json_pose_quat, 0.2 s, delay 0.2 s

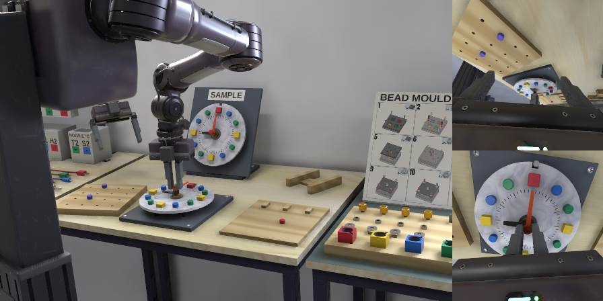R 345 94 75, 0 -1 -100, 52 -86 0, 14. L 369 379 144, -14 -53 -84, 97 -26 0, 110. Base. Camera -530 -1083 571, 65 71 -27, 73 -68 -7
{"right": {"position": [0.345, 0.094, 0.075], "rotation": [0.002, 0.963, 0.269, -0.003], "gripper": 0.014}, "left": {"position": [0.369, 0.379, 0.144], "rotation": [0.173, 0.760, 0.585, -0.226], "gripper": 0.110}, "base": [0.000, 0.000, 0.000]}

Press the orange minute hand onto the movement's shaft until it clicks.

{"right": {"position": [0.344, 0.093, 0.063], "gripper": 0.000}, "left": {"position": [0.368, 0.379, 0.145]}}
